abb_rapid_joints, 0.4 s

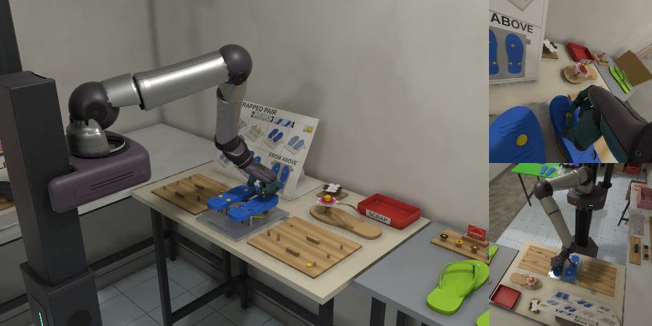R joints 24 79 38 92 62 -58 -44, 584 -37 60, 0 0 -100, 64 -77 0, 2, tips 17 34 107, 18 57 108, 7 45 65, -10 42 58, -22 41 53. Torso joints 871. Base. Camera -463 -1082 800, 63 68 -38, 73 -69 -3
MoveAbsJ [23.9,79.2,37.7,92.1,61.6,-58.5,-44.4], vmax, fine, tool0;
g_MoveTo 2.1;
Set_thumb [17.5,33.7,106.5];
Set_index [18.5,56.9,107.9];
Set_middle [6.5,44.6,64.9];
Set_ring [-9.7,41.8,58.2];
Set_little [-21.6,40.5,52.8];
Set_torso [870.7];
Set_base [0.0,0.0,0.0];

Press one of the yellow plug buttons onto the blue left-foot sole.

MoveAbsJ [23.3,80.6,37.0,91.1,60.6,-58.5,-43.2], vmax, fine, tool0;
g_MoveTo 0.0;
Set_thumb [17.0,36.5,104.6];
Set_index [19.1,53.2,105.8];
Set_middle [6.5,44.7,64.9];
Set_ring [-9.8,41.1,58.7];
Set_little [-21.4,40.5,52.8];
Set_base [0.0,0.1,0.0];
